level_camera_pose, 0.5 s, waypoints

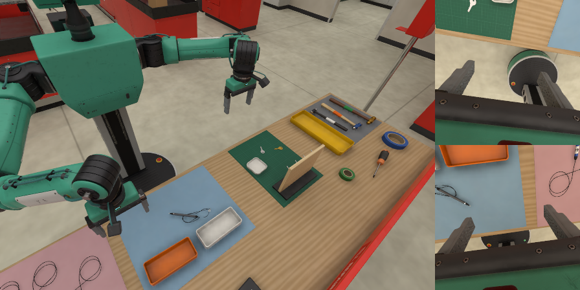R -227 584 249, 0 100 0, -80 0 -60, 110. L 104 505 679, 0 100 0, -81 0 -59, 100. Camera 779, 4 73 68, 100 -5 0
R443646312500600500420500440110 L526626420500600500419500441100

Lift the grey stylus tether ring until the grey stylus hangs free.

L519641397500600500413500451071
